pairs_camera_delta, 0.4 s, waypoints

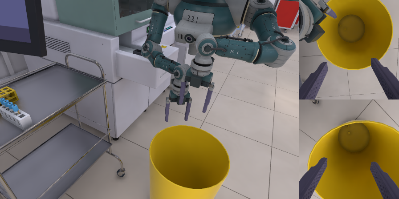R 123 87 902, -4 86 50, 99 -2 11, 80. L 160 20 727, -5 81 58, 87 32 -38, 80. Camera 1250, 5 -82 -58

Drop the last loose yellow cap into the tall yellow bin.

R: position x=-1 y=-18 z=+3 rotation rx=+4.3 ry=-0.1 rz=+0.5
